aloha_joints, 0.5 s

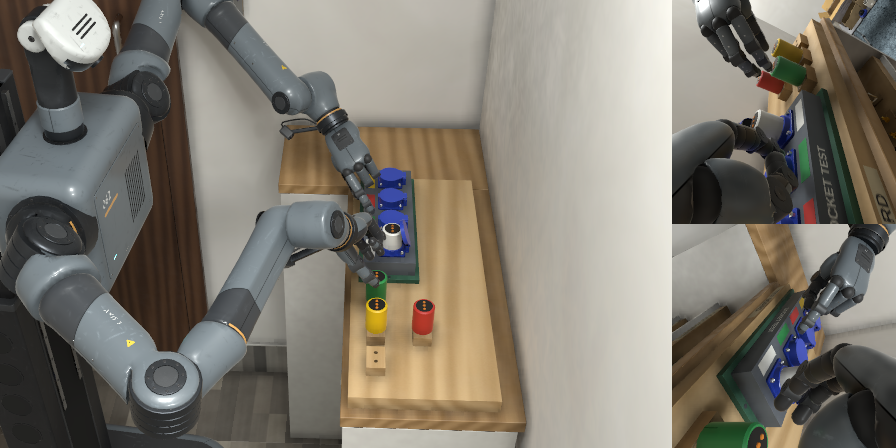R joints 62 52 -59 122 63 -52 -23, 543 41 130, 53 6 -85, -11 99 0, 56, tips 17 10 124, 27 83 125, 6 83 125, -13 40 66. L joints 37 116 -53 137 111 -11 -48, 502 293 97, 48 5 -88, -40 90 -17, 0, tips 35 -77 95, 30 -110 120, 6 -40 64, -13 -38 59. Torso joints 637. Base. Camera 647 -1120 1175, -11 77 -63, 99 15 1
[0.651, 2.028, -0.918, 2.388, 1.934, -0.188, -0.845, 0.00, 0.035, -0.077, 0.095, 0.030, -0.110, 0.120, 0.006, -0.040, 0.064, -0.013, -0.038, 0.059, 1.079, 0.906, -1.028, 2.136, 1.103, -0.905, -0.403, 0.58, 0.017, 0.010, 0.124, 0.027, 0.083, 0.125, 0.006, 0.083, 0.125, -0.013, 0.040, 0.066, 0.637, 0.000, 0.000, 0.000]

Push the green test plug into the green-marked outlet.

[0.584, 2.024, -0.911, 2.404, 1.776, -0.127, -0.734, 0.00, 0.036, -0.077, 0.095, 0.029, -0.110, 0.121, 0.006, -0.040, 0.065, -0.013, -0.038, 0.060, 1.076, 0.902, -1.032, 2.130, 1.098, -0.902, -0.405, 0.59, 0.017, 0.010, 0.124, 0.027, 0.083, 0.125, 0.006, 0.083, 0.125, -0.013, 0.040, 0.066, 0.637, 0.000, 0.000, 0.000]
